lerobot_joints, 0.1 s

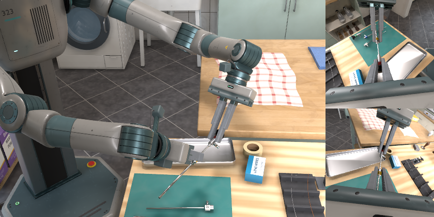R joints 68 -4 -43 37 -97 77 -85, 769 156 112, -6 76 -65, 94 25 21, 14. L joints 56 37 -38 72 -92 84 -55, 745 255 110, 16 -62 -77, -97 -25 1, 13. Torso joints 695. Camera 1357 -388 827, -66 49 -57, 63 78 -5
{"right_j1.pos": 67.6, "right_j2.pos": -4.4, "right_j3.pos": -43.0, "right_j4.pos": 37.5, "right_j5.pos": -96.9, "right_j6.pos": 76.6, "right_j7.pos": -84.6, "right_grip.pos": 11, "left_j1.pos": 56.0, "left_j2.pos": 37.4, "left_j3.pos": -37.8, "left_j4.pos": 72.0, "left_j5.pos": -92.2, "left_j6.pos": 84.3, "left_j7.pos": -55.4, "left_grip.pos": 10, "t1.pos": 695.1}

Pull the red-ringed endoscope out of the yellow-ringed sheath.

{"right_j1.pos": 67.5, "right_j2.pos": -4.3, "right_j3.pos": -43.1, "right_j4.pos": 37.5, "right_j5.pos": -97.0, "right_j6.pos": 76.6, "right_j7.pos": -84.7, "right_grip.pos": 0, "left_j1.pos": 54.2, "left_j2.pos": 41.7, "left_j3.pos": -34.8, "left_j4.pos": 70.8, "left_j5.pos": -90.1, "left_j6.pos": 86.9, "left_j7.pos": -60.3, "left_grip.pos": 0, "t1.pos": 695.9}
